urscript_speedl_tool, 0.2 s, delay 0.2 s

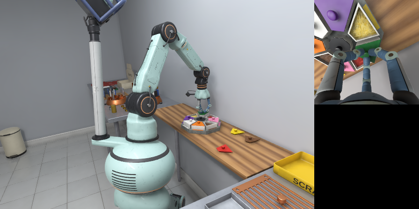R 256 441 1203, 1 100 0, 70 -1 71, 10, tips 0 -14 144, 11 7 144, -11 6 144. Camera 512, -3 29 96, 100 9 0

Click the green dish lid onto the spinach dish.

speedl(in_tool([-0.001, 0.002, 0.013, 0.00, 0.00, 0.00]), a=5)
rq_move(255)
set_thumb([0.000, 0.000, 0.000])
set_index([0.000, 0.000, 0.000])
set_middle([0.000, 0.000, 0.000])
